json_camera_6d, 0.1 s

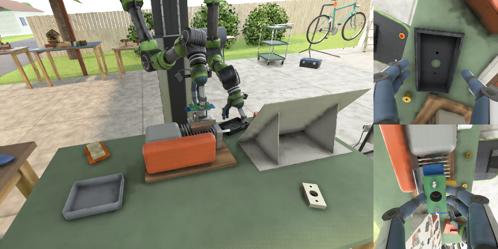R 50 -81 721, 6 85 52, -21 -50 84, 35, tips 0 -26 145, 12 26 146, -12 26 146. L 241 -19 945, 5 85 52, 53 42 -74, 103, tips 0 61 146, 12 -60 147, -12 -59 147. Base. Camera 532, -6 -85 -52
{"right": {"position": [0.050, -0.081, 0.721], "rotation": [-0.976, 0.155, -0.151, -0.209, -0.497, 0.842], "gripper": 0.035, "thumb": [0.000, -0.026, 0.145], "index": [0.012, 0.026, 0.146], "middle": [-0.012, 0.026, 0.146]}, "left": {"position": [0.241, -0.019, 0.945], "rotation": [0.848, -0.312, 0.427, 0.526, 0.417, -0.741], "gripper": 0.103, "thumb": [0.000, 0.061, 0.146], "index": [0.012, -0.060, 0.147], "middle": [-0.012, -0.059, 0.147]}, "base": [0.000, 0.000, 0.000]}

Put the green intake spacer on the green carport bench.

{"right": {"position": [0.051, -0.081, 0.721], "rotation": [-0.976, 0.154, -0.151, -0.209, -0.497, 0.842], "gripper": 0.020, "thumb": [0.000, -0.011, 0.140], "index": [0.012, 0.013, 0.143], "middle": [-0.012, 0.012, 0.143]}, "left": {"position": [0.241, -0.019, 0.945], "rotation": [0.849, -0.313, 0.427, 0.526, 0.417, -0.741], "gripper": 0.104, "thumb": [0.000, 0.061, 0.145], "index": [0.012, -0.060, 0.147], "middle": [-0.012, -0.060, 0.147]}, "base": [0.000, 0.000, 0.000]}
